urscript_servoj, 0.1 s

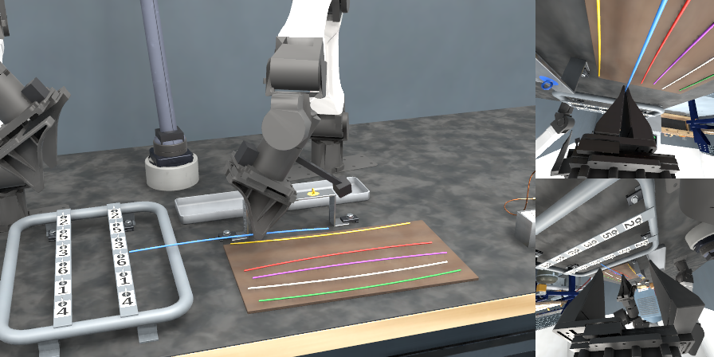R joints -2 -35 127 79 55 -68, 197 -242 983, 14 56 -81, -94 34 7, 75. L joints 34 19 101 46 61 -60, 353 44 897, -9 -52 -85, 99 -14 -2, 2. Camera 1214 -282 1377, -86 34 -39, 37 93 -2
servoj([-0.0381, -0.6101, 2.2250, 1.3809, 0.9674, -1.1881]) # right
rq_move(0) # right
servoj([0.5915, 0.3282, 1.7575, 0.8092, 1.0658, -1.0540]) # left
rq_move(249) # left

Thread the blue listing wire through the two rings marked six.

servoj([0.6085, 0.3297, 1.7574, 0.7981, 1.0704, -1.0357]) # left
rq_move(254) # left
